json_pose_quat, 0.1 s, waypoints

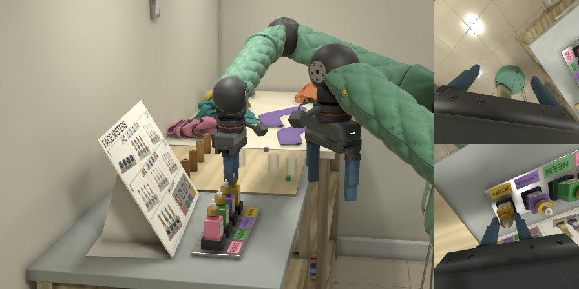R 648 78 99, 0 0 -100, 16 99 0, 34. L 395 518 236, 0 0 -100, 57 -82 0, 110. Camera 370 1767 642, 18 -95 -26, -98 -18 -1
{"right": {"position": [0.648, 0.078, 0.099], "rotation": [0.001, -0.082, -0.997, 0.002], "gripper": 0.034}, "left": {"position": [0.395, 0.518, 0.236], "rotation": [0.000, -0.955, -0.297, 0.000], "gripper": 0.110}}

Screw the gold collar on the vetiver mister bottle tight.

{"right": {"position": [0.647, 0.079, 0.099], "rotation": [0.001, -0.085, -0.996, 0.002], "gripper": 0.000}, "left": {"position": [0.395, 0.517, 0.236], "rotation": [0.001, -0.957, -0.290, 0.000]}}
